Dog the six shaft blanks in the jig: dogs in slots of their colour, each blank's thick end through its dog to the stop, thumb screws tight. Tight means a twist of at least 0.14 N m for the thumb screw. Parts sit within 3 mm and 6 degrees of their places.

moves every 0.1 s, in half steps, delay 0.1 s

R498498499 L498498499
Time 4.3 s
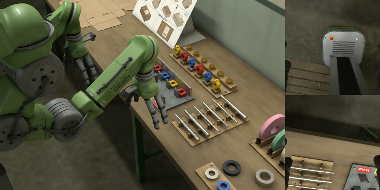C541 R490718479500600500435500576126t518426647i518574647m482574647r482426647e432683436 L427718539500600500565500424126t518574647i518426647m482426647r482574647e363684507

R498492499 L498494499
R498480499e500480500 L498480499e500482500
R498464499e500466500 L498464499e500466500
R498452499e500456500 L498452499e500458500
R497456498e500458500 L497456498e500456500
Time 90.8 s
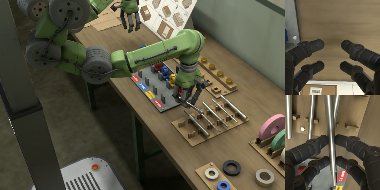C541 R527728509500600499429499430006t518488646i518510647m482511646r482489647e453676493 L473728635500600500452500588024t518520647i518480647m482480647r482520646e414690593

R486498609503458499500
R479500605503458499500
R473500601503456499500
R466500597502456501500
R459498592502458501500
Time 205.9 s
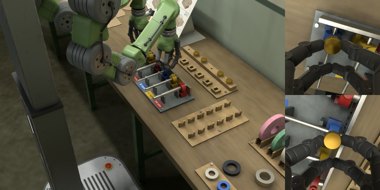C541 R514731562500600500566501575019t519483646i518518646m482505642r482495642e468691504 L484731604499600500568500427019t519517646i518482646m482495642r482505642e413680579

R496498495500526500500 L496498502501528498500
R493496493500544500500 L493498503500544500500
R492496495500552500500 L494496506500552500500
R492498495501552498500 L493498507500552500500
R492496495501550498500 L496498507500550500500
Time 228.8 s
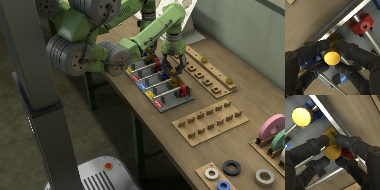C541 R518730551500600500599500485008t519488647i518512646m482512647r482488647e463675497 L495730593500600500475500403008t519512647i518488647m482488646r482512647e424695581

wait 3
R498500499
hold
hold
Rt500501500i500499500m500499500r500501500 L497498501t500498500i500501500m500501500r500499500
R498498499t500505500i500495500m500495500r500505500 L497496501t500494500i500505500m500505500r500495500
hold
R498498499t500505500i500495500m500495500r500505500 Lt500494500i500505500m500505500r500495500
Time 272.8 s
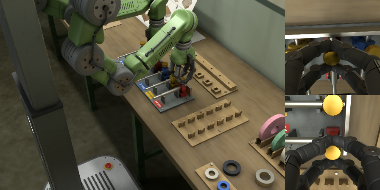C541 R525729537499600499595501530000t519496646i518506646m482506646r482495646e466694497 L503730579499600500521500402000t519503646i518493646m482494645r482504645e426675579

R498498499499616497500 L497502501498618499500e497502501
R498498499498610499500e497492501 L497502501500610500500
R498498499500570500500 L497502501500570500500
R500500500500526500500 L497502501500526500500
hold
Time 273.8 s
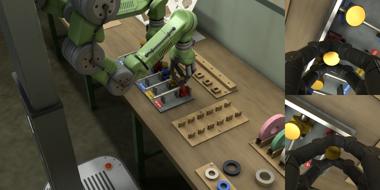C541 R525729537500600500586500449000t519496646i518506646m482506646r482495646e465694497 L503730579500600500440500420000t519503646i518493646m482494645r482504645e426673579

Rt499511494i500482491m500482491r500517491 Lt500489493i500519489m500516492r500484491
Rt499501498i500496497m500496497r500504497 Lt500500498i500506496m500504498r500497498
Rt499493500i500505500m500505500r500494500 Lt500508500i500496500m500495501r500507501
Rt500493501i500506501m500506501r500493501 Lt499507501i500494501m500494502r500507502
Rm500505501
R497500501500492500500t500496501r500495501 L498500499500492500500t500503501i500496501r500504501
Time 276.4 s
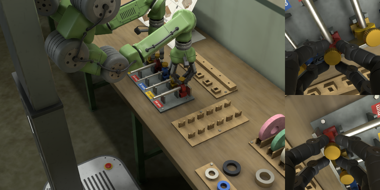C541 R526729537499600499405499469008t519488647i518512647m482512647r482488647e462678495 L503730579500600500479500598008t518512646i518488647m482488646r482512647e429691579

R496500500500382500500 L498498499500382500500
R498498499503380499500e498500499 L498498499500382500500
R498498499502382501500 L498498499500382500500
R500498500500382500500 L498498499500382500500
R497498501500382500500 L498498499500384500500
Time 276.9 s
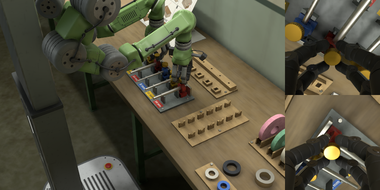C541 R526729537500600500482500402008t519488647i518512647m482512647r482488647e462676494 L503730579500600500404500528008t518512646i518488647m482488646r482512647e431695579

R496500500500382500500 L497500501500384500500
R498498499500382500500 L497498501500382500500
R498498499500382500500e502522504 L497498501500380500500e493474500
R498498499502382501500e503532502 L498498499500382500500
R499498502502388501500 L498498499500390500500e500498500
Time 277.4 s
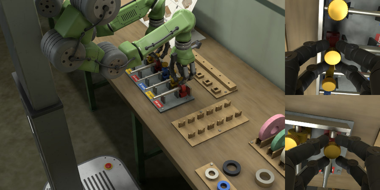C541 R525729537500600500578500437008t519488647i518512647m482512647r482488647e462676494 L503729579499600500430500429008t518512646i518488647m482488646r482512647e430692579

R498500499500430500500 L498500499500430500500
R498498499500474500500 L500496500501472498500
hold
hold
R499498502t500503500i500497500m500497500r500503500 Lt500498500i500503500m500502500r500497500
Rt500505500i500495500m500495500r500505500 L496498500t500496500i500505500m500505500r500495500
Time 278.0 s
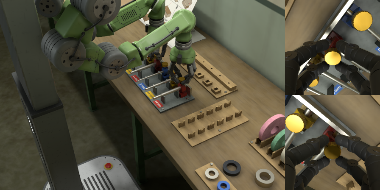C541 R525729537499600500593500464007t519488647i518512647m482512647r482488647e462675494 L503729579500600500455500410008t518512646i518488647m482488646r482512647e430693579

R497498501t500505500i500494500m500495500r500505500 Lt500496500i500506500r500494500
R497498501t500505500i500494500m500495500r500505500 Lt500496500i500506500m500505500r500494500
Rt500501499i500498499m500498499r500502499 L498498499t500495500m500505500
R498498499500508500500t500511495i500484492m500485493r500515493 L498498499500508500500t500492497i500512494m500511495r500488494
R498498499500548500500t500520489i500471483m500472484r500528484 L498498499500548500500t500484492i500524487m500523488r500477487
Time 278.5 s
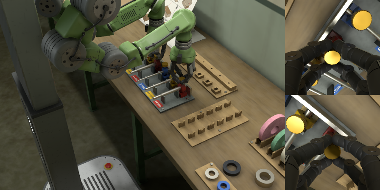C541 R525729537499600500593500464000t519493647i518507647m482507647r482492647e462675494 L502729579500600500455500411000t518507647i518493648m482493647r482507648e430693579

R497498501501590498500t500526484i500464475m500465476r500535476 L497500501500592500500t500481489i500529483m500528483r500472483
R497498501499612497500 L497498501500614500500t500481489i500529482m500528483r500471482
R497498501498618499500r500533478 L497498501500618500500t500479488i500532480m500530481r500468480
R497498501500620500500t499524485 L498498499500618500500t500477486i500534477m500533478r500466477
R497498501500618500500 L497498501498618499500t500476485i500536475m500534476r500464475
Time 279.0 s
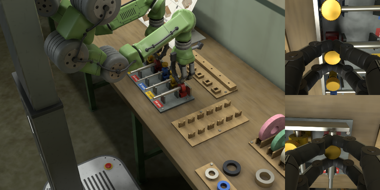C541 R525729537500600499533500406000t519495646i518505646m482505646r482496645e462680495 L502729579500600500403500477000t519505646i518495646m482495646r482505646e429690579

R497498501500618500500 L497498501498618499500
R498498499500618500500 L497498501500618500500
R497498501498618499500 L498498499500618500500
R497498501498618499500 L498498499500618500500
R497498501500618500500 L497498501500618500500
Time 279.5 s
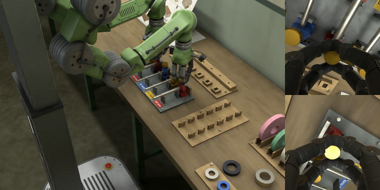C541 R525729537500600499433499426000t519495646i518505646m482505646r482496645e464686495 L503729579500600500433500574000t519504646i518495646m482495646r482505646e428685579

R498498499500618500500 L497498501500618500500
R497498501498620499500 L497498501500618500500e493470500
R497498501498620499500e502506501 L497498501498620499500e496480500
R497498501500618500500 L498498499498618499500
R498498499500618500500 L498498499501618498500
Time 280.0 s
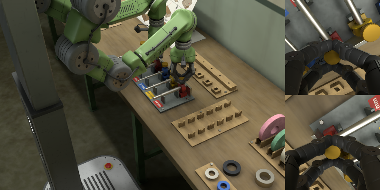C541 R525729537500600500403500524000t519495646i518505646m482505646r482496645e464689496 L503729579499600499534501594000t519504646i518495646m482495646r482505646e427680579

R498498499500618500500 L497498501501618498500
R497498501498618499500 L497498501500618500500
R497498501498618499500 L497498501500618500500
R497498501500618500500 L497498501500618500500
R498498499501618498500 L498498499498620499500
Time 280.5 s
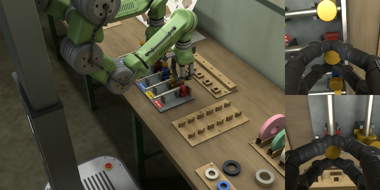C541 R525729537500600499475500597000t519495646i518505646m482505646r482496645e466694497 L503729579499600500599501515000t519504646i518495646m482495646r482505646e426676579

R498498499500618500500e500506500 L496498500498620499500e498496499
R497498501500618500500 L497498501498618499500
R497498501500618500500 L498498499500618500500e500504500
R497498501500618500500 L498498499501618498500
R497498501500618500500 L498498499498618499500e500506500
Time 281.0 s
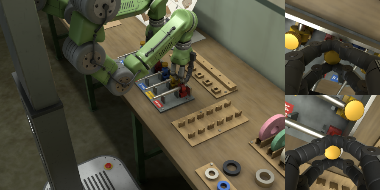C541 R525729537500600500573500568000t519495646i518505646m482505646r482496645e466694497 L502730579499600500560500420000t519504646i518495646m482495646r482505646e426675579

R497498501500618500500 L497498501498618499500
R497498501498618499500 L497498501500618500500e500502500
R498498499498618499500 L498498499500618500500
R498498499501612498500e497494498 L498500499500612500500e503496499
R497498501501572498500 L497498501500572500500
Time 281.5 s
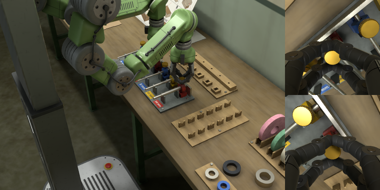C541 R526729537499600499595500468000t519495646i518505646m482505646r482496645e466694497 L503730579499600500458500409000t519504646i518495646m482495646r482505646e426675579

Re500500500 Le497486501
Lt499479488i500533479m500531480r500468479
R498498499 Lt499484491i500527484m500525485r500474484
L498498499
hold
